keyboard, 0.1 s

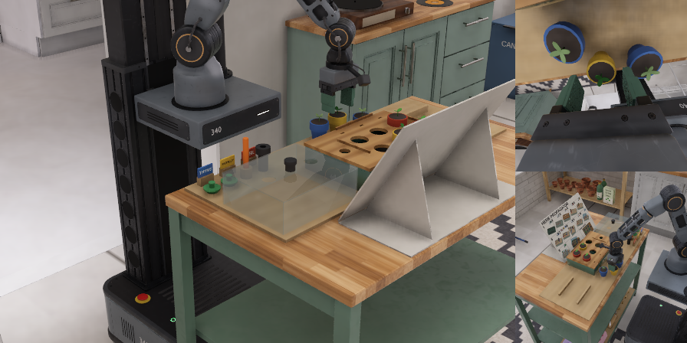R 203 744 1949, 0 100 0, -73 0 -69, 63. Camera 833, 0 43 90, 100 1 0

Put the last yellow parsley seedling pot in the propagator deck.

> a1 f7 s1
